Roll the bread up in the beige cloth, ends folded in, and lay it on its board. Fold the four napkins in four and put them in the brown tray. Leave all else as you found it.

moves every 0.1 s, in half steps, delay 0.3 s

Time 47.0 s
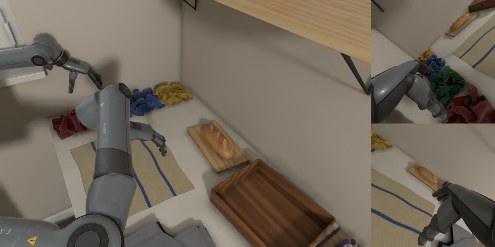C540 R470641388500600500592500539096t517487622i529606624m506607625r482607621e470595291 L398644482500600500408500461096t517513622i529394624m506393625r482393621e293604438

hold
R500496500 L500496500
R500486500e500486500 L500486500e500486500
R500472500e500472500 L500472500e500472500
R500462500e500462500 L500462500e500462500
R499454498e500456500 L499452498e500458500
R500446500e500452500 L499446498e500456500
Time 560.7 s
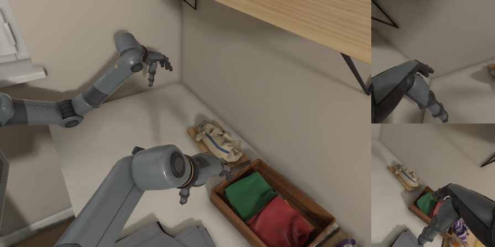C540 R514627347510599509573486567096t517487622i529606623m506607625r482607621e448585246 L478630486512598517443521420096t517513622i529394623m506393625r482393621e394648441

hold
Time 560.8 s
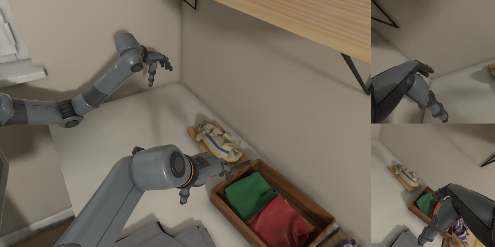C540 R514627347510599509573486567096t517487622i529606623m506607625r482607621e448585246 L478630486512598517443521420096t517513622i529394623m506393625r482393621e394648441

done
